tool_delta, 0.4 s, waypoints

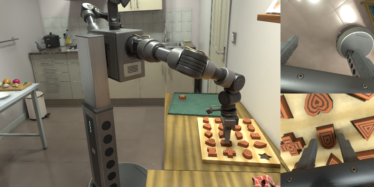R 380 596 984, 0 100 0, 17 0 99, 42. L -196 336 2038, 0 100 0, 58 0 -81, 110. Base. Camera 1433, -2 34 94, 100 5 0

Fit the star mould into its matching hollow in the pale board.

R517552472500500490521 L501500500 B501500500
